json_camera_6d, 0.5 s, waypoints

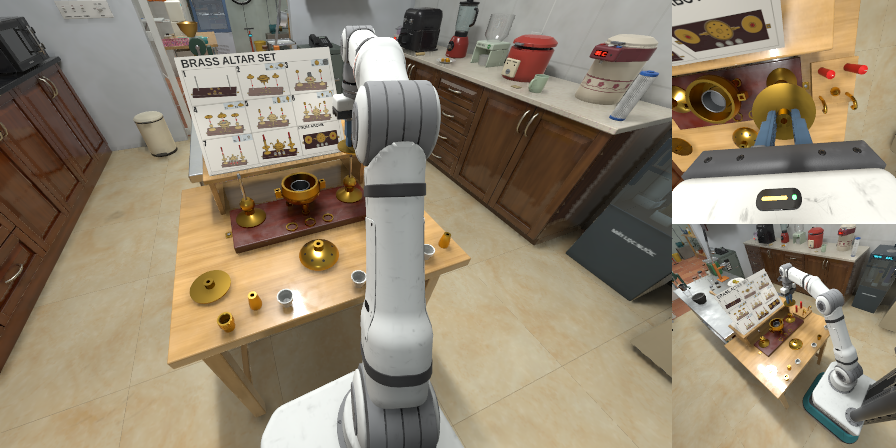R 51 -234 733, 1 73 68, 95 -21 22, 21. Base. Head -23 43. Camera 550, 0 -73 -68
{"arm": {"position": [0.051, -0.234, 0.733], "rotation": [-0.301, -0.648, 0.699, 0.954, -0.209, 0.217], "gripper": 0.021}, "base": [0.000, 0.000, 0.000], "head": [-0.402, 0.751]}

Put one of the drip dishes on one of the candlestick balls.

{"arm": {"position": [0.043, -0.231, 0.743], "rotation": [-0.359, -0.634, 0.685, 0.933, -0.244, 0.263], "gripper": 0.000}, "base": [0.000, 0.000, 0.000], "head": [-0.402, 0.751]}
